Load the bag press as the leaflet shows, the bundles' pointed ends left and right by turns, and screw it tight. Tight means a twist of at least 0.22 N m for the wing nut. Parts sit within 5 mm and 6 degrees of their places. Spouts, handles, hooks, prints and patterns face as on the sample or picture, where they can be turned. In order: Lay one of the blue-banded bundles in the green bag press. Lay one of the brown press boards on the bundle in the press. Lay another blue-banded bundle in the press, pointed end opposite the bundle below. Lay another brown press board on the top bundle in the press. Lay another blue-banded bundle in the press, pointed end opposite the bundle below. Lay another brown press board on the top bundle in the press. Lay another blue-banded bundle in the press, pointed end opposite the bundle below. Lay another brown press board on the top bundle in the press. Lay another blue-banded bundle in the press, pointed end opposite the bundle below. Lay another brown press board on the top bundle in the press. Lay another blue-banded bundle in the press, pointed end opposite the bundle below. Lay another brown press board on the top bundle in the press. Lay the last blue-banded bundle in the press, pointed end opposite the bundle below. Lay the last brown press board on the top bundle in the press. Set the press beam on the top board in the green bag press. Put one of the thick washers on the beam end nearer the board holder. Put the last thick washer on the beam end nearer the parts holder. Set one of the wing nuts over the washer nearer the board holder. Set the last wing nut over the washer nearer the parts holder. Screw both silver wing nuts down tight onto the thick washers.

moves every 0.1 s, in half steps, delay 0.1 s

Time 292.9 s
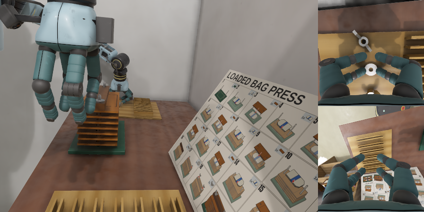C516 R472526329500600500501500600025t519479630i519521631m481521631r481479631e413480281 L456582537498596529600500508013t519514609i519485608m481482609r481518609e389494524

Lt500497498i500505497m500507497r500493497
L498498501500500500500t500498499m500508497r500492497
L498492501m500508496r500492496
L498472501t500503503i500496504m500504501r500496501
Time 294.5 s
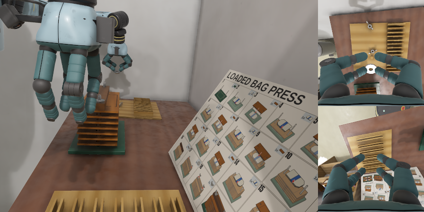C516 R472526329500600500501500600025t519479630i519521631m481521631r481479631e413480281 L455537511498595530600499508012t519514609i519486609m481484611r481516611e387486526

L490500348m500508494r500492495
L490504352r500492494
L488506361
L492508385m500509493r500491493
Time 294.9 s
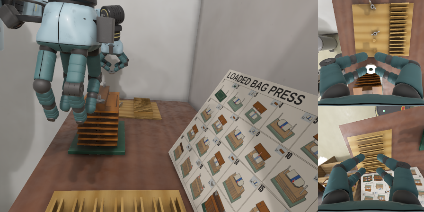C516 R472526329500600500501500600025t519479630i519521631m481521631r481479631e413480281 L454536487498595530600500508012t519514609i519486609m481484610r481516611e400488521

L494510412e558510470
L495512445e539500477
L496510468r500490493e522494489
L498508486m500510493r500490492e511494495
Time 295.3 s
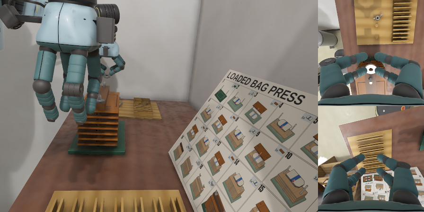C516 R472526328500600500501500600025t519479630i519521631m481521631r481479631e413480281 L453538474498595530600500508012t519514609i519486609m481484610r481516610e407489517

hold
Lm500510492r500489492
Lm500511492r500489492
hold
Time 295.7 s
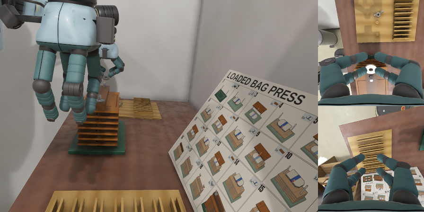C516 R472526329500600500501500600025t519479630i519521631m481521631r481479631e413480281 L453539472498596529600500508012t519514609i519486609m481484610r481516610e408488517

Lr500488491
Lm500512491
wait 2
Lm500513491r500487490
L497500499
Lm500513490
Lr500486490
L497498499m500514490r500486489
hold
Lm500514489r500485489
Lm500515489
L499500496494500500500r500485488
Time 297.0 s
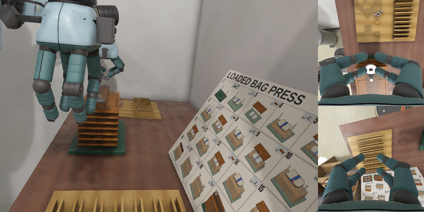C516 R472526329500600500501500600025t519479630i519521631m481521631r481479631e413480281 L453539472498596529600500508012t519514609i519486609m481484610r481516610e408488517

L499502490485500498500
L500506479474500498500m500516488r500484488
L502510466461500497500
L504510459457500497500r500484487
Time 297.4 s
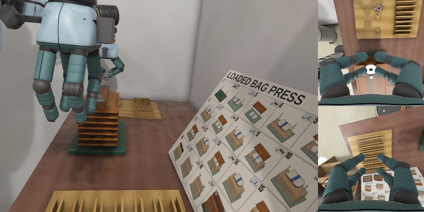C516 R472526329500600500501500600025t519479630i519521631m481521631r481479631e413480281 L453540469498598518600500508012t519514609i519486609m481484610r481516610e406489518

L503510461455500497500m500516487r500483487
L501510470463500497500m500517487
L498514482476500497500r500483486
L500518492
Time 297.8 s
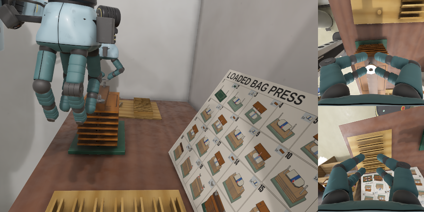C516 R472526329500600500501500600025t519479630i519521631m481521631r481479631e413480281 L454542463500600497600500507012t519514609i519486609m481484610r481516610e402490520

L497522497m500518486r500482486
L497524499r500482485
L497524499
L497518499
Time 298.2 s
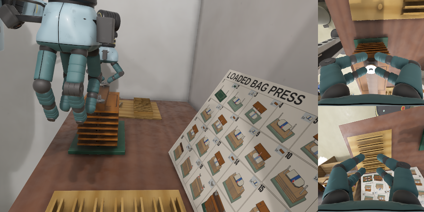C516 R472526329500600500501500600025t519479630i519521631m481521631r481479631e413480281 L454546463500600495600500508012t519514609i519486609m481484610r481516610e401491521

Lm500519485r500481485
Lr500481484
hold
Lm500519484
Lm500520484r500480483
Lt500506500i500494500m500514486r500485485
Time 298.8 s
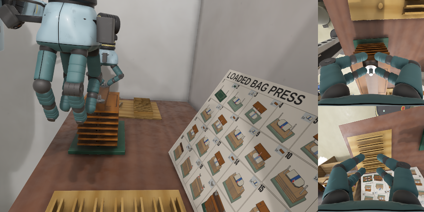C516 R472526329500600500501500600025t519479630i519521631m481521631r481479631e413480281 L454547463500600495600500507012t519514609i519486609m481484610r481516610e401491521

L497498499t500512502i500488502m500508490r500491489
Lt500511501m500507490r500493489
L497496499m500505491r500494491
Lm500504493r500496493
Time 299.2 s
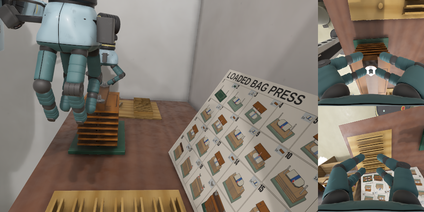C516 R472526329500600500501500600025t519479630i519521631m481521631r481479631e413480281 L454547463500600495600500507034t519525610i519475611m481484606r481517606e401491521

Lm500502496r500497496
Li500499500m500501498r500499498
Lm500499501r500500499
L498498501m500497502r500502501
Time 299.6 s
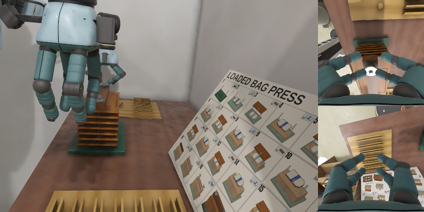C516 R472526329500600500501500600025t519479630i519521631m481521631r481479631e413480281 L454547463500600495600500507036t519526610i519474611m481483604r481517604e401491521

L498500507m500496503r500504502
L498498515m500493505r500507505
L496488526m500493505r500507505
L494474535r500506504
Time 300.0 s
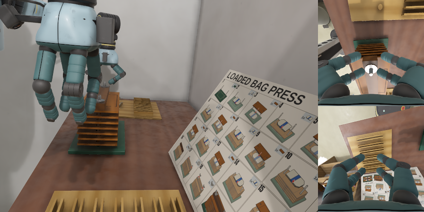C516 R472526329500600500501500600025t519479630i519521631m481521631r481479631e413480281 L454546464500600495600500507036t519526610i519474611m481478609r481522608e400491521

L497450537500508500500m500496502
L498432534500518500500
L501440544502532499500r500501501
L505462557502542499500
